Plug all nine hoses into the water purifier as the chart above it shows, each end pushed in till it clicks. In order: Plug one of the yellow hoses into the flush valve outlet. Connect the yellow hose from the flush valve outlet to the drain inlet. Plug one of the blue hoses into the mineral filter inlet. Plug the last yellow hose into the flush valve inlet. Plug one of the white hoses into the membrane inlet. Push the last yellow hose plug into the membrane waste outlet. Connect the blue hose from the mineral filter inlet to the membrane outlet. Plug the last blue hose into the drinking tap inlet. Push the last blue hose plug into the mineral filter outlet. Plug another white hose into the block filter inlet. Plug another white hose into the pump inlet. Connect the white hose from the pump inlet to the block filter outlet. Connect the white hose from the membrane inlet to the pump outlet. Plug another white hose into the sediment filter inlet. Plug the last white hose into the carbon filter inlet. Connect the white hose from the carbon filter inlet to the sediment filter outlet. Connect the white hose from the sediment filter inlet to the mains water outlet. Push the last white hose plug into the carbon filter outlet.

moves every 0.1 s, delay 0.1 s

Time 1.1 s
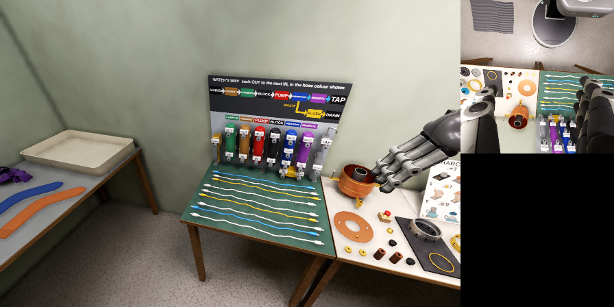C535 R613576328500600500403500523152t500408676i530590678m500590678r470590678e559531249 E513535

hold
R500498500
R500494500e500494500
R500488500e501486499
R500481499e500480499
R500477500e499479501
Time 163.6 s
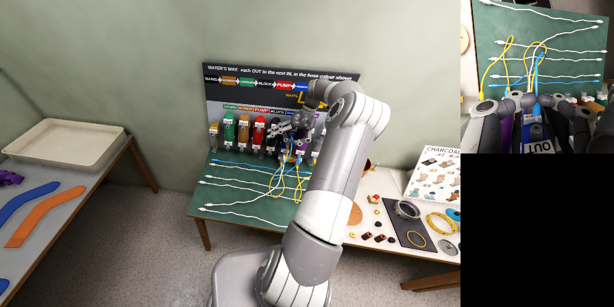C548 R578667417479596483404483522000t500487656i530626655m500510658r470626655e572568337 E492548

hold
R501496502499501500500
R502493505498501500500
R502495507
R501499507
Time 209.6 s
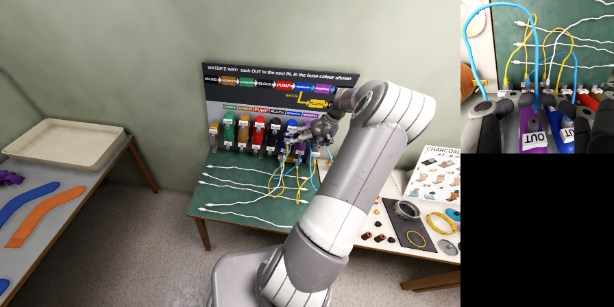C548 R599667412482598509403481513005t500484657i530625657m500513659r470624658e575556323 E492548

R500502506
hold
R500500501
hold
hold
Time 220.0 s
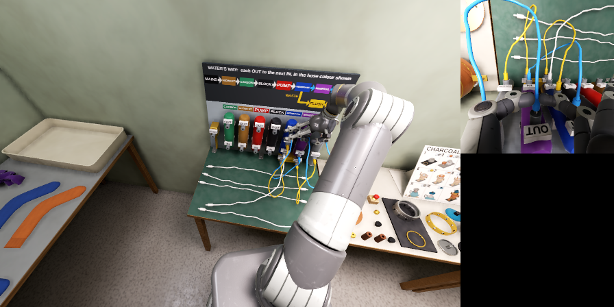C548 R600668420483598507403482516005t500484657i530625657m500513659r470624658e576563330 E492548

hold
hold
R500500497
R499500492
R498500489
R498500490
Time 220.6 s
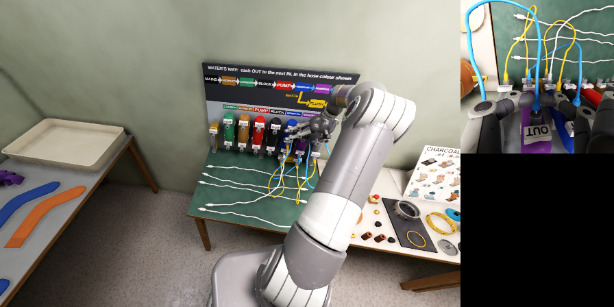C548 R600668418483598507403482516005t500484657i530625657m500513659r470624658e576562329 E492548

R499500493
R499500496
hold
hold
hold
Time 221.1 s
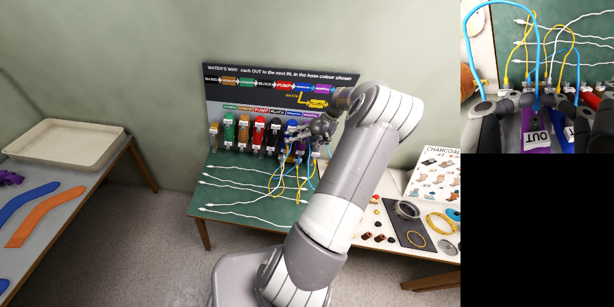C548 R599668415483598507403482516005t500484657i530625657m500513659r470624658e576559327 E492548

hold
hold
R500498504
R500497508
R500498509
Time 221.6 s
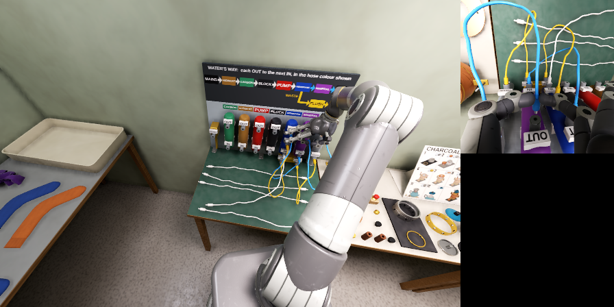C548 R599668415483598507403482516005t500484657i530625657m500513659r470624658e576560327 E492548

R501500507500500499500
R501501505
R500502503
R500502503
R500502503
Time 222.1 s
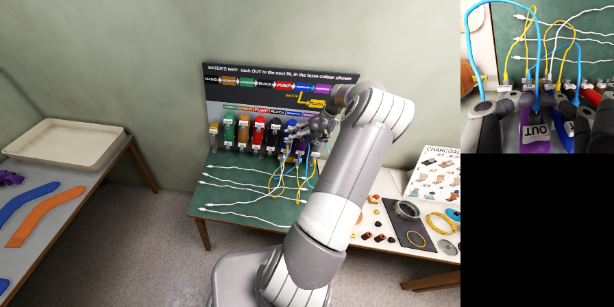C548 R600668419484598507403483516005t500484657i530625657m500513659r470624658e576562330 E492548

R501501504
R501500505
R501500505
hold
hold
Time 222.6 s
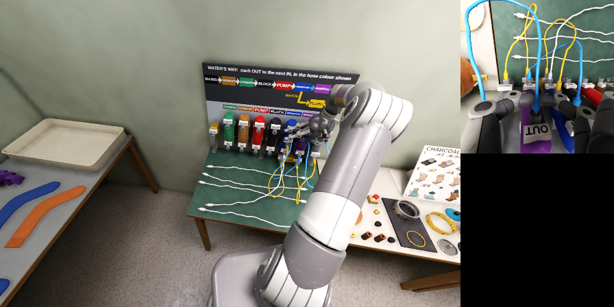C548 R600668420484598507403483516005t500484657i530625657m500513659r470624658e576563331 E492548

hold
hold
hold
R499500497
R499500492
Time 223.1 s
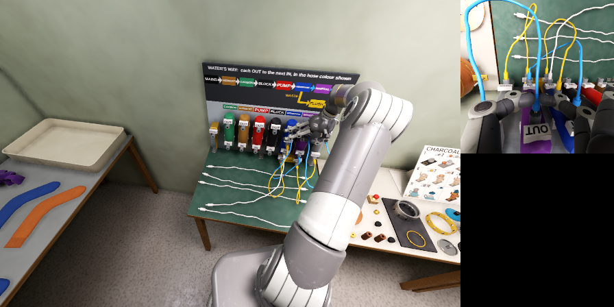C548 R600668420484598507403483516005t500484657i530625657m500513659r470624658e576563331 E492548

R498500489
R498499490
R499499493
hold
R500500499
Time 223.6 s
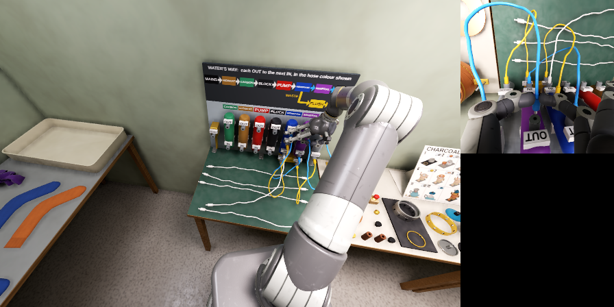C548 R599668415484598507403483516005t500484657i530625657m500513659r470624658e576559327 E492548

hold
hold
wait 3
R501498503499500501500
R502496505498499501500
R502497507
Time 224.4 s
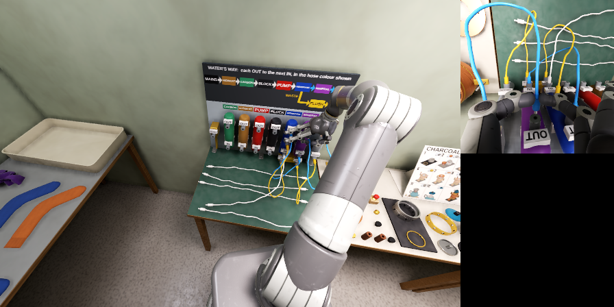C548 R600667416483598506403483516005t500484657i530625657m500513659r470624658e576560328 E492548

R501499507
R500501505
R500502503
R500503503
R500502503
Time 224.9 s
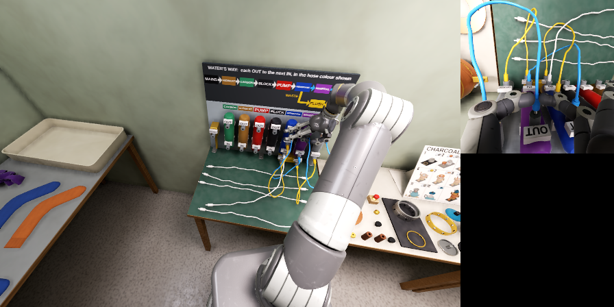C548 R600668419483598505403483515005t500484657i530625657m500513659r470624658e576563330 E492548

R501500503
R501499503
hold
hold
R500500502
R500500503
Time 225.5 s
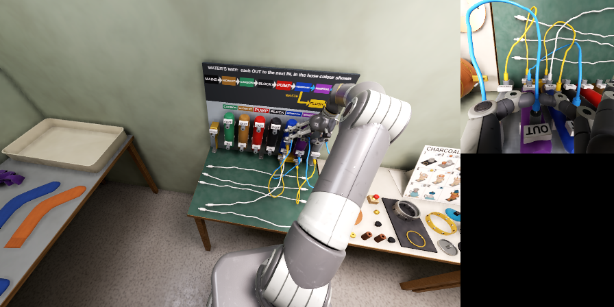C548 R600668420483598505403483515005t500484657i530625657m500513659r470624658e577564331 E492548

R500500505
R500500506
R500500508
R500500509
hold
